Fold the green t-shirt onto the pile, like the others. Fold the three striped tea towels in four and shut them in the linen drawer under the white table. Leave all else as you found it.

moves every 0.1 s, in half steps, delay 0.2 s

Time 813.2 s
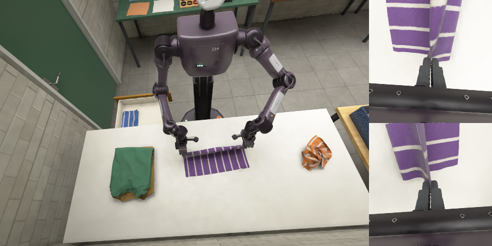C564 R479780325502594467509467406002e445730421 L577782338501599485490515598003e624702404

R504522466506498500500 L503520469506500500500
R502526468507500502500 L503524469506500500500
R502526468507500502500 L505526470506498500500
R504526466507498499500 L505524470506498500500
R503528469507498499500 L505526470506500500500
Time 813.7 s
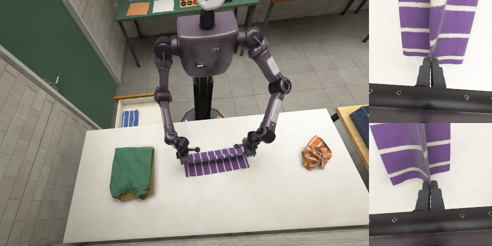C564 R480785314501597474510474404002e449727407 L579787327500599490490510599003e616702396

R502534476506500500500 L503534477506500500500
R502542484504500502500 L500540486506498500500
R500546489504498502500 L500544489506498500500
R500542489 L502540490504498499500
R499524493 L500522497
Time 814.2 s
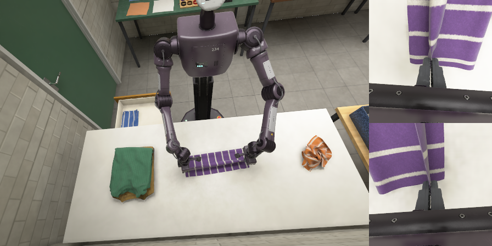C564 R481796304501598481511481402002e452721395 L580797319499600497489503599003e604702387

R499504501500500500500
L501498504500500500500
hold
hold
R499500501
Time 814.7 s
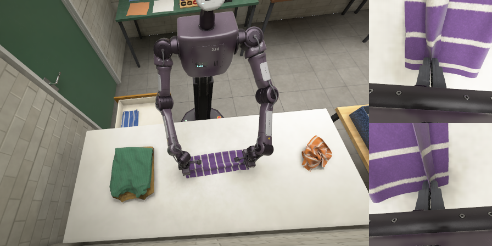C564 R481802302501598482512482402002e454719392 L580803317500600500488500599003e597702384

hold
L498496504
hold
L500496506
hold
